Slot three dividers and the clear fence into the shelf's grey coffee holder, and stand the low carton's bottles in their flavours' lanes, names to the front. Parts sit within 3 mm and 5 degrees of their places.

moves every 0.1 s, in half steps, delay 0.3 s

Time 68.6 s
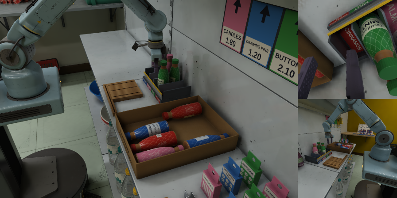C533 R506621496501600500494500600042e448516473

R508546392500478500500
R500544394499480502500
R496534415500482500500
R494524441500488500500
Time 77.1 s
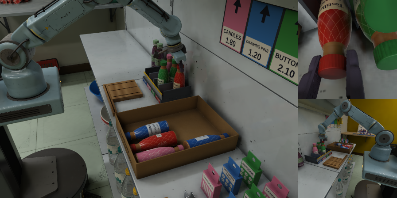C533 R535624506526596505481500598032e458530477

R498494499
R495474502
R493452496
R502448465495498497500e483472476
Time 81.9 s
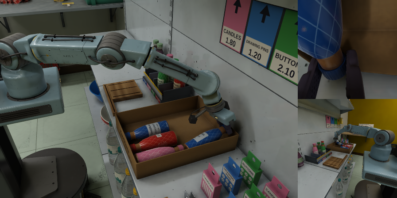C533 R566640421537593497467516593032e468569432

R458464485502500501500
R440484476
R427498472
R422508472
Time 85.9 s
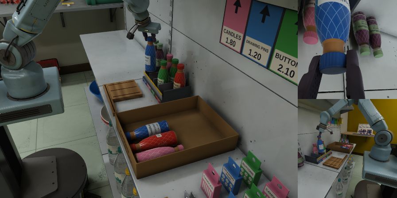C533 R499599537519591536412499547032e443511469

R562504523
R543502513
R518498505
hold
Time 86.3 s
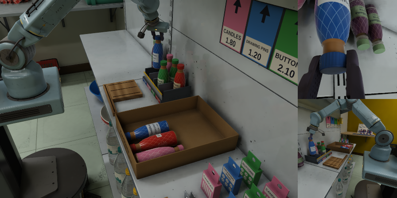C533 R511602548517591537410499544032e452521477

hold
R502518501501502498500
R503536504499504497500
R503550504
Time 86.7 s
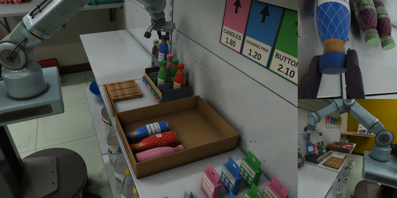C533 R515602550518591537410500544032e453523477

R502556501
R501558498
R500552500
R500538500
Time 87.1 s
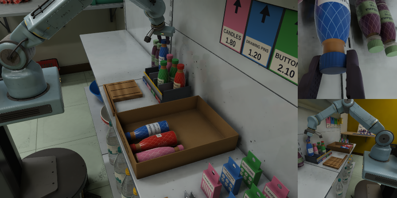C533 R515611550519591536411501545032e456527480

R500526500
R499512497500500500500
hold
hold
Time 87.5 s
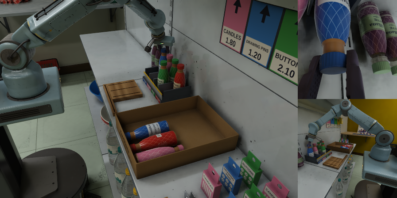C533 R515622550519591536411501546032e458532481

R500502500
R500504500499500502510
hold
hold
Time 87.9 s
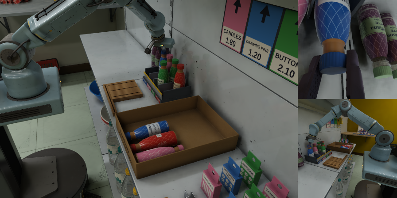C533 R515622550519591537411501546032e459532481

hold
R498494499
R494472495
R486452484500502500500
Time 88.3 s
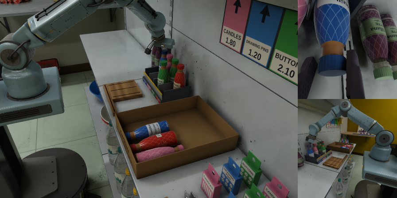C533 R515623550519591536411500546042e459532481

R469456451496508503500
R451480419490514506500
R441500400487516509500e460444460
R435514393487518509500
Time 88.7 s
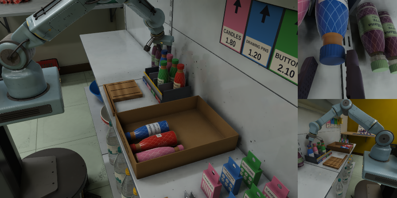C533 R514617548519591536411500546042e456528479

R436520387486520511500
R439522386487520512500
R450524383487520512500
R460526379487520512500
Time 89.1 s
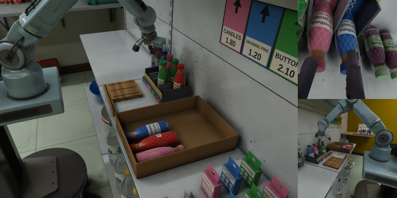C533 R500616525518595525419500558042e445513469

R470526377488520514500
R476526376490520515500
R478528375490520515500
R477528376489520512500
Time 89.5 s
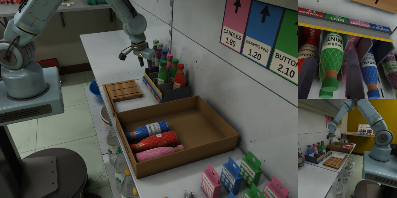C533 R490621502513598515427500569042e441509463

R476526376489520512500
R476524376488520514500
R477526376488520514500
R479526377489520512500
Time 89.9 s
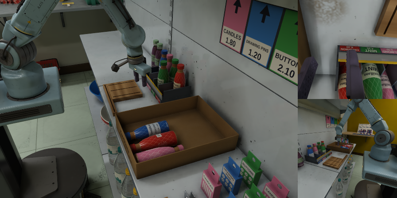C533 R485627475504600506439498579042e440509453

R476524380491520513500e501520445
R472524383491520513500
R472520396492516512500
R476514423495512511500
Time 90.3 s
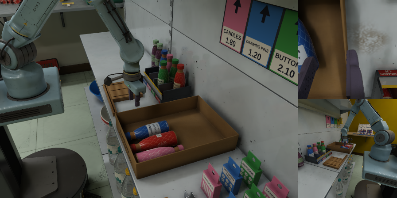C533 R480633444493600497454499589042e441513439

R484508456496508507500
hold
hold
R502500501
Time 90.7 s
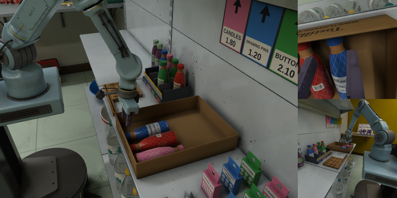C533 R474637424484598494464500593042e441517431

hold
hold
R509528505
R518554509
R516566508
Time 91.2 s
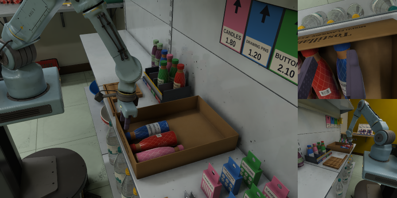C533 R474637424483598494465500594042e441517431

R509564505
R502560501
R496552498
R496534496
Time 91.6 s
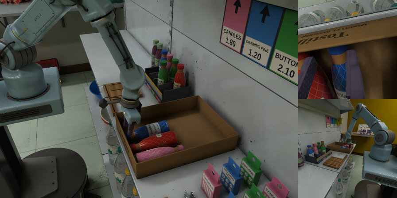C533 R477649425483598494465500594042e450527431

R498516495
hold
hold
R500498500500500500489
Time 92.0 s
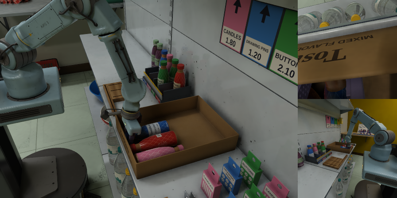C533 R476658425483598494465500594042e453532431

hold
hold
hold
R500500500500500500497
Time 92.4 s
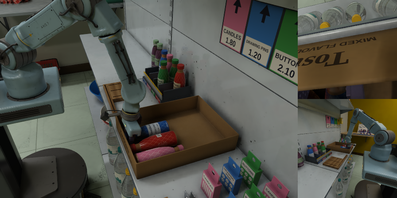C533 R476658424483598494465500594038e453532430

hold
hold
R501476498
R503448499499500502500
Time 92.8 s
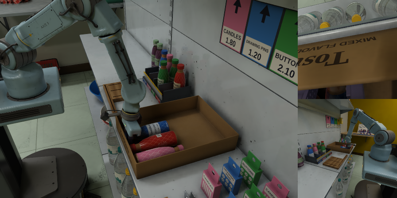C533 R476658424483598494465500594032e453532430

R509424505498500504500
R521410508498500504500
R536402514498500504500
R543406517499500506500
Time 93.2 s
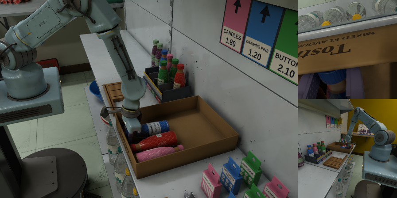C533 R477651424482598493465500594032e449526432

R537420515499500506500e482474513
R529442510498500504508
R545466514498500504500
R570484526
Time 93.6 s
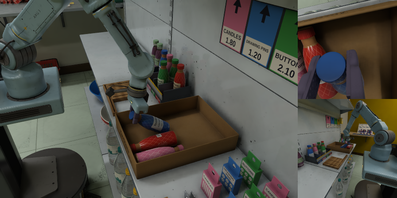C533 R485630427478597492465500594032e443517436

R579498531
R569504528
R544496515
R517474506500500500490
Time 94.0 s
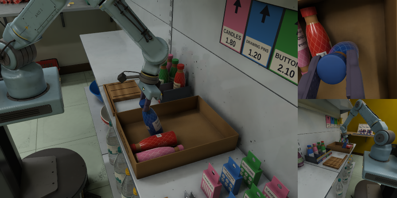C533 R494624431476597491464500593032e446519439

R503434499
R500408500
R500412500
R500430500
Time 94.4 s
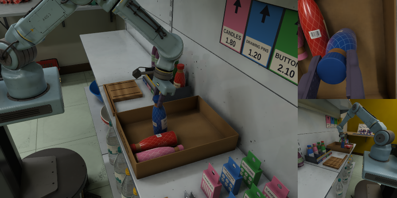C533 R504621435475597491464500593032e451523442

R500462500
R500486500
hold
hold
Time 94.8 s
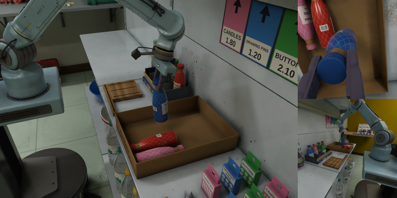C533 R504602435476597491464500593032e444515444

R499498533500524500500
R498500566500546500500
R497500581500554500500e505498525
R495498580502558501500
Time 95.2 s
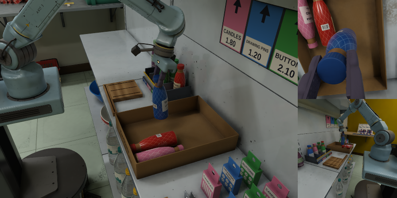C533 R504602435475597492467500594032e445515445

R496498583502560501500
R497498586502560501500
R496498583502558501500
R495498580502558501500
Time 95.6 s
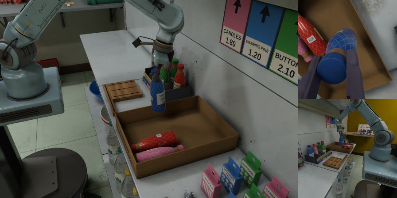C533 R503602453473596503509499600032e445514452

R497498581502560501500
R497498581502560501500
R497498581502558501500
R497498581502558501500
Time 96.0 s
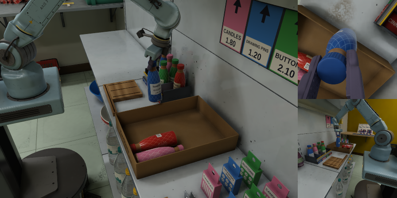C533 R502602472477596516552498585032e444511459

R497498581501560503500
R497498581503560504500
R500498580504558502500
R500498580502558501500
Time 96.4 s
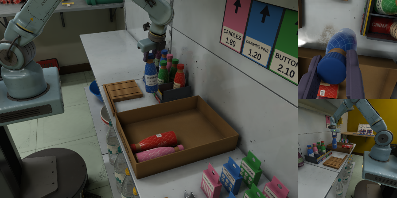C533 R502602487484596525581498559032e441509466

R500498579502558501500
R505500579502560501500
R509502579502560501500
R511502580503560499500
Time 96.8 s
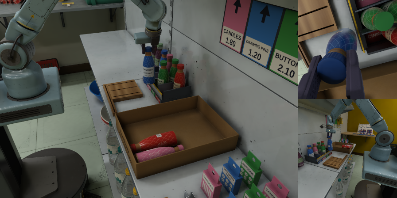C533 R501602508497595531599499512032e437506479

R515504577503560499500
R514504574501558498500
R514504570501554498500
R511502562503546499500
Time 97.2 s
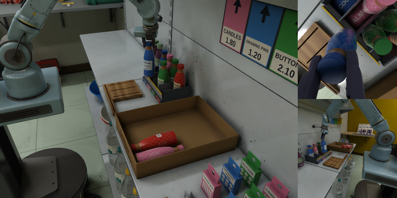C533 R503603523510594531596499472032e434507489

R509500536502528501500
R502498510500510500500
hold
hold
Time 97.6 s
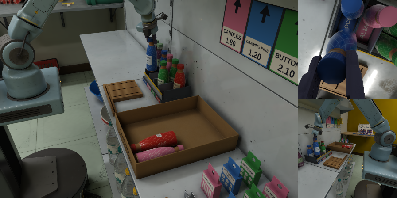C533 R507604539523594525575500434032e429511507

R505518503
R510536503502502501500
R510550503
R506554501
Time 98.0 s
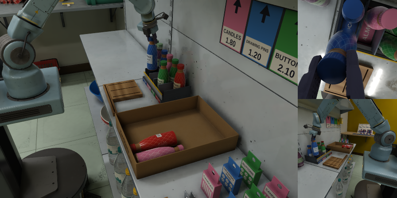C533 R507604540524594525574499432032e430512507

R504558502500500500500e530526499
R503552499
R498540499
R497526501
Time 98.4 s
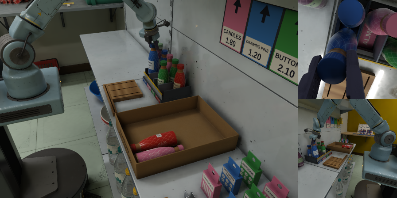C533 R509614540524594525573500432032e434516509

R498512499
hold
hold
R500504500500500500510
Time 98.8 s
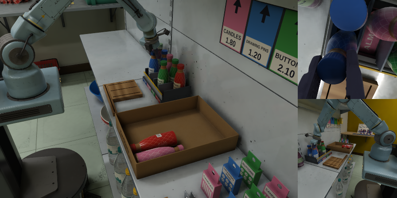C533 R509624540524594525573500431032e439521508

hold
hold
hold
R500494500
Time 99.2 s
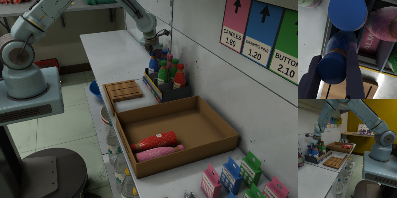C533 R509624540524594525573500431034e439521508

R498474495
R496454482
R490458450496504503500
R489476416493508505500
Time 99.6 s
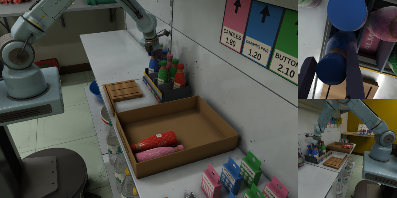C533 R509624540524594525573500431042e439521508

R488498395493510510500
R488516386492512512500
R487524384492512512500
R487522384492510512500
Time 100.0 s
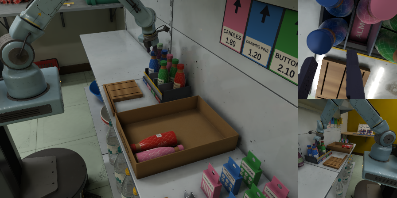C533 R507616529523595522571500429042e435514504

R488522382492510512500
R487522384492512512500e521502455
R487524384490512511500e522506453
R487522384491512509500e523510455
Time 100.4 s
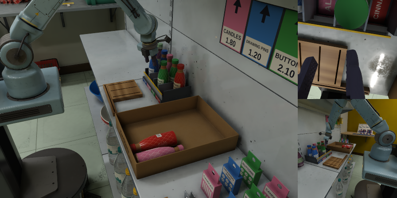C533 R504621500515598514564501423042e440512492

R486524381492512512500
R486522381492512512500
R488522382492512512500
R488522382492510512500
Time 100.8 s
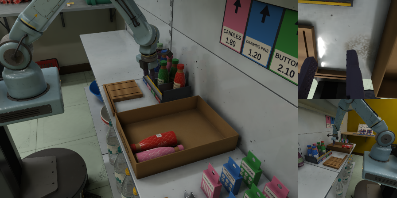C533 R501625478509599508557501418042e443513484

R487522384493512510500
R486522381493512510500
R486520381492512512500
R487522384494512512500
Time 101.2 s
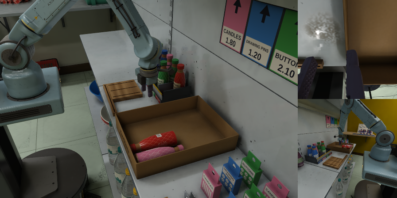C533 R499630452501600501550501413042e449518474

R487522384494512512500
R485520387494510512500e524540440
R490518405495508509500
R492514427496508507500
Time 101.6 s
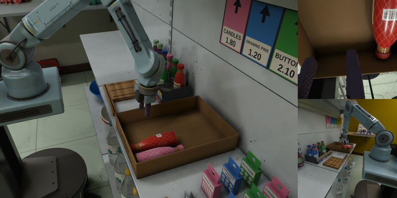C533 R496635426492600497542500409042e456525463

R494508459
hold
hold
hold
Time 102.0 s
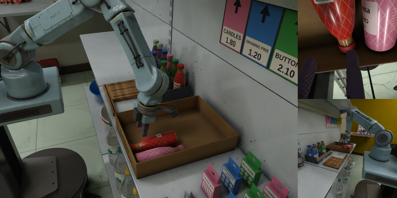C533 R493639403484598494535500406042e460534451

hold
hold
R485522495
R468544488
R464556486
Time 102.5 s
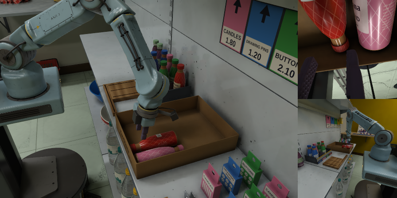C533 R493639403484599494535500406042e460534451

R471558490
R481556493
R488550496
R493532501
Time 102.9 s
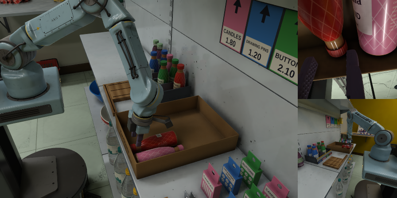C533 R487649401484598494535500406042e462539447

R496516504
hold
hold
R500500500500500500489
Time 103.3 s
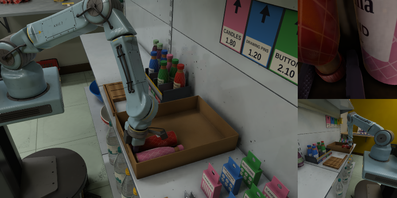C533 R484658400484598494535500406042e464543445

hold
hold
hold
R500500500500500500497
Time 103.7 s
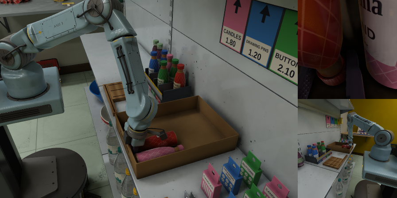C533 R484658400484598494535500406040e464543445

hold
hold
R500476500503500495500
R504448502504500488500
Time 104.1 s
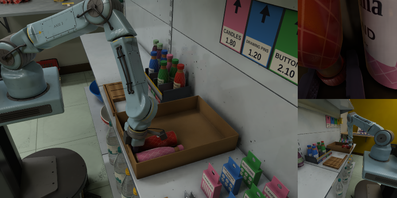C533 R484658400484598494535500406032e464543445

R512422506507498481500
R524410510510500476500
R538402513509500473500e440420481
R549404518510500471500e443430484
